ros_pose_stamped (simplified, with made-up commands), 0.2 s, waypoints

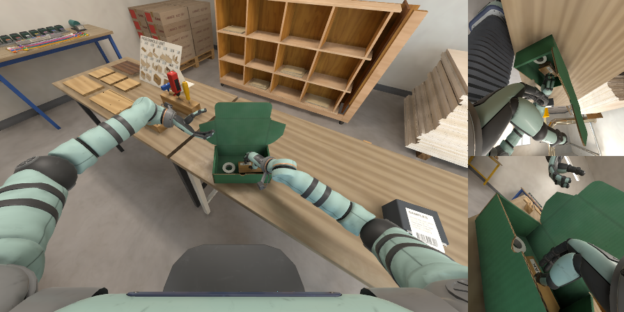R 490 -62 52, 30 21 -93, 76 54 37, 14, tips 13 26 105, 18 52 105, 3 52 105. L 544 97 242, 26 -94 20, 46 31 83, 66, tips 13 0 105, 17 -78 105, 3 -79 105. Base. Head 0 49. Camera 93 1 608, 62 0 -78, 0 -100 0
right_pose: {position: {x: 0.4897, y: -0.0625, z: 0.0520}, orientation: {x: 0.451, y: 0.873, z: 0.166, w: 0.087}}
right_gripper: {position: 0.0136}
right_thumb: {thumb_x: 0.0127, thumb_y: 0.0261, thumb_z: 0.1048}
right_index: {index_x: 0.0178, index_y: 0.0522, index_z: 0.1053}
right_middle: {middle_x: 0.0033, middle_y: 0.0524, middle_z: 0.1053}
left_pose: {position: {x: 0.5439, y: 0.0968, z: 0.2421}, orientation: {x: 0.579, y: 0.252, z: -0.109, w: 0.768}}
left_gripper: {position: 0.0658}
left_thumb: {thumb_x: 0.0126, thumb_y: -0.0001, thumb_z: 0.1047}
left_index: {index_x: 0.0175, index_y: -0.0783, index_z: 0.1053}
left_middle: {middle_x: 0.0035, middle_y: -0.0788, middle_z: 0.1055}
base: {forward: 0.0000, left: 0.0000, turn_left: 0.000}
head: {pan: 0.001, tilt: 0.854}

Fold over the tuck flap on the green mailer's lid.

right_pose: {position: {x: 0.4898, y: -0.0622, z: 0.0405}, orientation: {x: 0.451, y: 0.872, z: 0.170, w: 0.085}}
right_gripper: {position: 0.0139}
right_thumb: {thumb_x: 0.0127, thumb_y: 0.0258, thumb_z: 0.1048}
right_index: {index_x: 0.0177, index_y: 0.0531, index_z: 0.1055}
right_middle: {middle_x: 0.0033, middle_y: 0.0531, middle_z: 0.1058}
left_pose: {position: {x: 0.5663, y: 0.0911, z: 0.2414}, orientation: {x: 0.579, y: 0.252, z: -0.108, w: 0.768}}
left_thumb: {thumb_x: 0.0122, thumb_y: -0.0001, thumb_z: 0.1046}
left_index: {index_x: 0.0174, index_y: -0.0785, index_z: 0.1053}
left_middle: {middle_x: 0.0036, middle_y: -0.0790, middle_z: 0.1055}
base: {forward: 0.0001, left: 0.0001, turn_left: 0.000}
